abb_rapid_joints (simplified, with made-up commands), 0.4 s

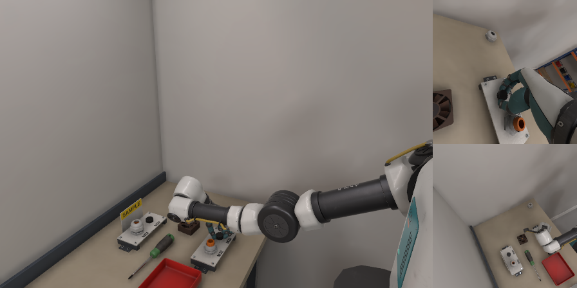R joints 52 0 30 -27 -108 133, 528 -319 38, 0 0 -100, -70 -71 0, 20, tips 14 29 124, 24 64 125, 6 64 125, -10 43 56, -22 42 51. Torso joints 430. Base. Camera 147 415 693, 44 -82 -37, -88 -48 1
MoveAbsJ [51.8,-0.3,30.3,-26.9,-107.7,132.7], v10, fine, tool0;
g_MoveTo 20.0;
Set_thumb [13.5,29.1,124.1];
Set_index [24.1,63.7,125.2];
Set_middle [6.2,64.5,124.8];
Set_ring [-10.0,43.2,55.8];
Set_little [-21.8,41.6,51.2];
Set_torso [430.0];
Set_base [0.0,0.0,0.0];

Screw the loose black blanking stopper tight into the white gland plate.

MoveAbsJ [54.1,-0.1,26.0,-25.0,-107.8,136.8], v50, fine, tool0;
g_MoveTo 30.0;
Set_thumb [13.7,23.5,124.0];
Set_index [24.5,69.6,125.2];
Set_middle [6.3,70.5,125.0];
Set_ring [-10.1,43.5,55.5];
Set_little [-21.2,40.8,52.0];
